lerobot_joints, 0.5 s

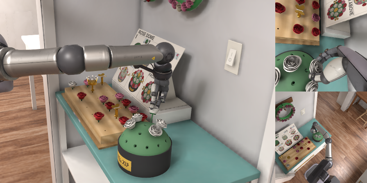R joints 108 48 64 51 -64 -84 -45, 548 -361 1023, -37 -28 -88, 61 64 -47, 35, tips 13 13 105, 20 59 106, 6 61 106, -8 36 47. Torso joints 800. Base. Camera 34 -1230 1503, 42 82 -39, 89 -45 3
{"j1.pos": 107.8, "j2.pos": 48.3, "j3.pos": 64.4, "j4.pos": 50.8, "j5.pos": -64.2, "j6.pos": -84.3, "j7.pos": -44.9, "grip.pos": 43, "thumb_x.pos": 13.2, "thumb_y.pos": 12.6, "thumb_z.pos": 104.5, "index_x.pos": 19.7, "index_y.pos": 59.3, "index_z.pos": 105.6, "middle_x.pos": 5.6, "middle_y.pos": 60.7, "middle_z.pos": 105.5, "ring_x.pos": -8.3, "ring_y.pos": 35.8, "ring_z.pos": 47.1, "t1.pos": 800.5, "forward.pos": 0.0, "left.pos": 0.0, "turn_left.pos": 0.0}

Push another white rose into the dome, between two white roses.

{"j1.pos": 106.1, "j2.pos": 50.3, "j3.pos": 66.1, "j4.pos": 52.9, "j5.pos": -66.0, "j6.pos": -83.3, "j7.pos": -44.5, "grip.pos": 25, "thumb_x.pos": 13.4, "thumb_y.pos": 23.9, "thumb_z.pos": 103.4, "index_x.pos": 19.1, "index_y.pos": 54.9, "index_z.pos": 104.8, "middle_x.pos": 5.7, "middle_y.pos": 53.9, "middle_z.pos": 103.6, "ring_x.pos": -8.2, "ring_y.pos": 35.4, "ring_z.pos": 47.4, "t1.pos": 800.3, "forward.pos": 0.0, "left.pos": 0.0, "turn_left.pos": 0.0}
